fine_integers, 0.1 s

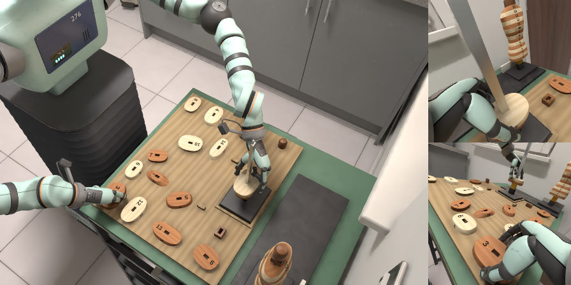R 342 -197 24, -17 42 -89, 93 38 0, 35, tips 13 6 104, 13 71 106, 5 37 60. L 659 5 113, -9 -45 -89, -98 19 0, 45, tips 13 0 105, 12 -79 105, 5 -36 62. Base. Camera 856 -448 983, -32 48 -82, 83 55 -1
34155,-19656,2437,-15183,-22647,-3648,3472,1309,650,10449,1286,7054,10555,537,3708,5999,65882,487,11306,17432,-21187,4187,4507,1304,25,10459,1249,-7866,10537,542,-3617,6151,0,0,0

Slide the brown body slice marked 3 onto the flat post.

34557,-19448,3564,-15175,-22651,-3662,1971,1336,2413,10247,1394,5393,10352,537,3707,5708,65722,1597,11639,17433,-21185,4190,4478,1316,6,10462,1306,-7866,10535,543,-3619,6185,-1,-6,0
